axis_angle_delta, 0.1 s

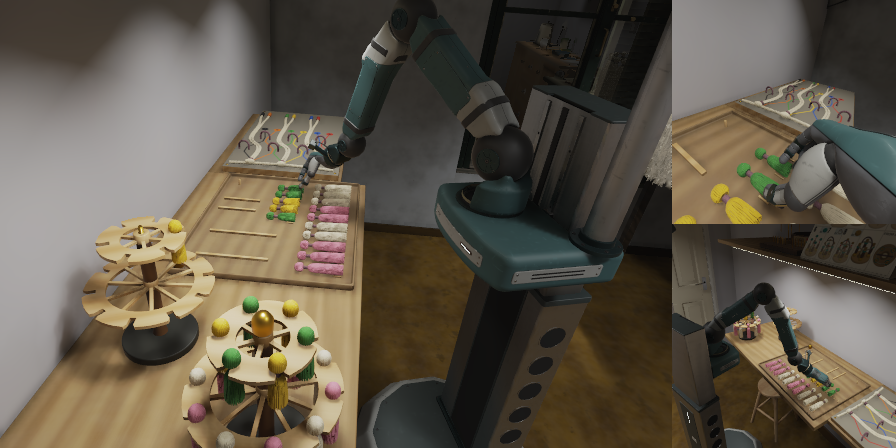R 388 -478 66, 54 -4 -84, -8 -100 0, 21, tips 15 22 124, 15 71 125, 6 43 74. Base. Camera 568 741 658, -20 -83 -51, -98 20 6

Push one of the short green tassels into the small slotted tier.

position: 0.8 0.0 -1.5; rotation: 0.04 0.04 1.00 0.5; gripper: 1.6; thumb: 0.0 0.3 0.0; index: 0.0 -0.2 0.0; middle: 0.0 0.0 -0.1
base: 0.0 0.0 0.0
